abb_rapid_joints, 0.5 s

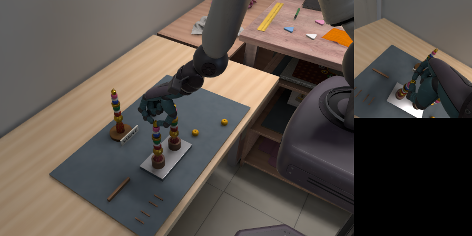R joints -7 41 5 127 -17 -26 25, 462 142 942, -4 25 -97, 99 13 -1, 3, tips 18 34 106, 18 59 108, 6 45 63, -10 43 56, -22 42 51. Torso joints 801. Base. Camera 60 566 1512, 45 -58 -68, -79 -61 -1
MoveAbsJ [-7.2,40.8,4.6,126.9,-16.7,-26.4,24.6], vmax, fine, tool0;
g_MoveTo 2.7;
Set_thumb [17.8,34.1,106.0];
Set_index [18.2,58.5,108.0];
Set_middle [6.4,45.1,62.5];
Set_ring [-10.0,43.0,55.9];
Set_little [-21.8,41.7,50.7];
Set_torso [800.5];
Set_base [0.0,0.0,0.0];

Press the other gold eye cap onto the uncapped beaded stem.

MoveAbsJ [-7.5,42.0,4.3,126.6,-16.4,-27.4,24.3], vmax, fine, tool0;
g_MoveTo 0.0;
Set_thumb [17.8,43.1,102.1];
Set_index [20.2,48.5,102.0];
Set_middle [6.5,44.3,63.0];
Set_ring [-10.1,43.3,55.7];
Set_little [-21.4,41.7,50.7];
Set_base [0.0,0.2,0.0];
